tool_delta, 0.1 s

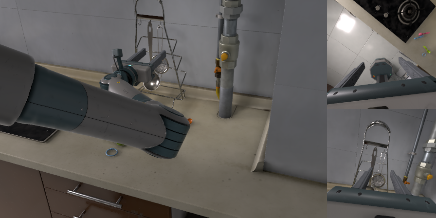R -54 492 1193, 43 -3 90, 90 -4 -43, 66. L -680 331 923, 0 100 0, 92 0 39, 128. Camera 751, -2 51 86, 100 4 0

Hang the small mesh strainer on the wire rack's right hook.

R501500457499500500540 L500500500500500500500
